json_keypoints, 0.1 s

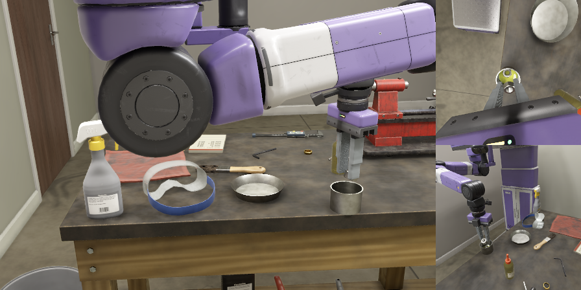R 704 402 93, 0 0 -100, -32 95 0, 28. Camera 337 -514 504, 8 94 -34, 99 -10 -3
{"arm": {"points": [703.4, 401.8, 213.1, 711.3, 379.3, 93.1, 696.1, 424.6, 93.1]}}

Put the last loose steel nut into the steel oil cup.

{"arm": {"points": [703.1, 402.0, 207.6, 709.7, 383.3, 87.6, 697.1, 420.9, 87.6]}}
